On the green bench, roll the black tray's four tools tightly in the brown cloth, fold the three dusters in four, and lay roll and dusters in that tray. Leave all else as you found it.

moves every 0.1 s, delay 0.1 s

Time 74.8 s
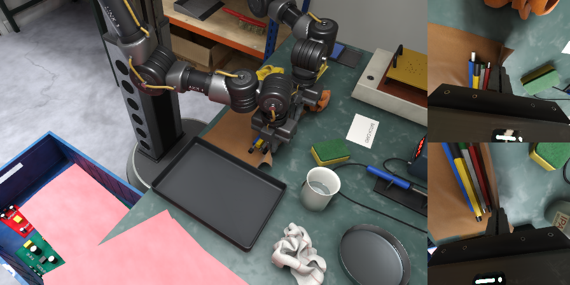C552 R540668382513599501581489443002e458618407 L561668411504599487581489443002e539610484

R492497506497500495500 L492497506497500496500
R491498506497500495500 L492498506497500495500
R491498506497500496500 L492498505497500495500
R494499504498500497500 L494499504
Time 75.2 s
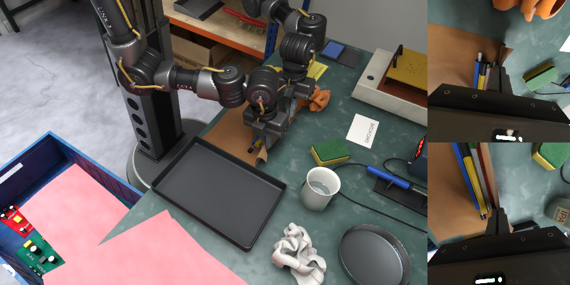C552 R536667385520598496580481443002e450620407 L558667414511598482580481443002e536613491

hold
hold
hold
hold
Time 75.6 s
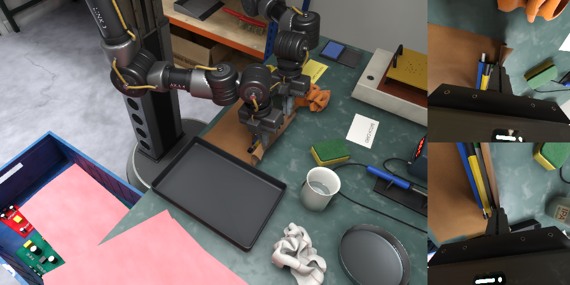C552 R535667385522597495580479444002e448620408 L557667414512598481580479444002e536614492

hold
hold
R500498500 L500498500499500499500
R499497501499500499500 L499496501
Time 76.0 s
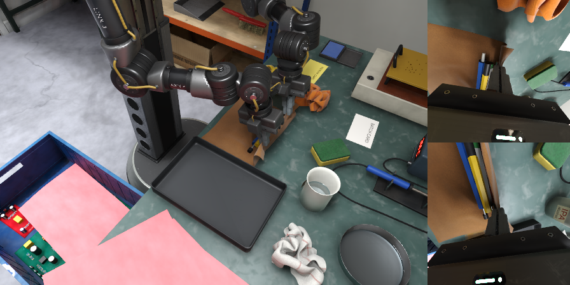C552 R535667385522597495580479444002e448620408 L557666414512597481580479444002e536614492

R499496501498500498500 L498494501498500498500
R498496501498500497500 L498493501498500497500
R498496501 L498494501
R499496501499500498500 L499495501499500499500
